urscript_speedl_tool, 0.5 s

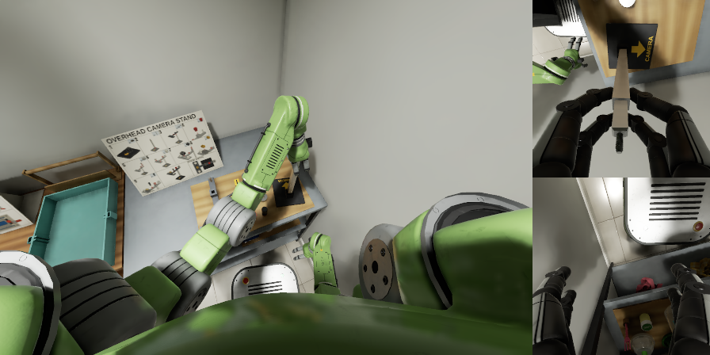R 223 1018 146, 0 100 0, -99 0 -13, 126, tips 18 -74 147, 18 74 147, -18 74 147, -18 -74 147. L 125 541 376, 26 97 2, -12 1 99, 13, tips 18 14 145, 18 -15 146, -18 -5 145, -18 4 145. Base. Head -7 59. Camera 1666, 0 86 52, 100 0 0

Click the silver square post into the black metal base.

speedl(in_tool([0.000, 0.000, 0.000, 0.00, 0.00, 0.00]), a=5) # right
rq_move(0) # right
set_thumb([0.000, 0.000, 0.000]) # right
set_index([0.000, 0.000, 0.000]) # right
set_middle([0.000, 0.000, 0.000]) # right
set_ring([0.000, 0.000, 0.000]) # right
speedl(in_tool([0.006, 0.001, 0.023, 0.00, 0.00, 0.00]), a=5) # left
rq_move(255) # left
set_thumb([0.000, 0.000, 0.000]) # left
set_index([0.000, 0.000, 0.000]) # left
set_middle([0.000, 0.000, 0.000]) # left
set_ring([0.000, 0.000, 0.000]) # left
set_base([0.000, 0.000, 0.000])
set_head([0.00, 0.00])
